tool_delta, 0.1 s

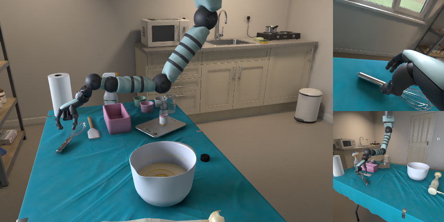R -453 523 1108, -4 93 -36, -99 0 12, 46, tips 15 16 125, 23 77 125, 5 78 126, -11 40 66, -27 37 60. Base. Camera 606, 0 38 93, 100 1 0

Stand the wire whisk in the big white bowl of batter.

R499500506500500500500t500500500i500500500m500500500r500500500l500500500 B500500500
